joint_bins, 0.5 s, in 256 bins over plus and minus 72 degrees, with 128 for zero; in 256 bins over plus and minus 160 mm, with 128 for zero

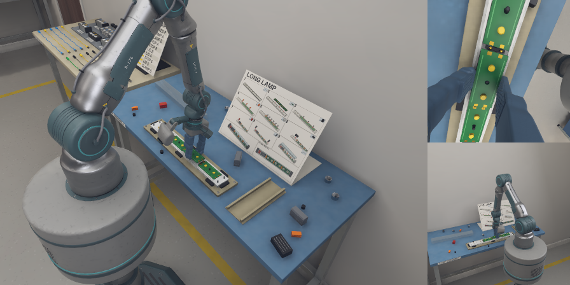R joints -5 42 127 4 21 -86, 402 36 42, -17 1 -98, -98 6 17, 39. Torso joints 297. Base. Camera -147 -682 853, 53 56 -64, 73 -68 1

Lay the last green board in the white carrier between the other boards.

128 128 128 129 128 127 152 128 128 128 128
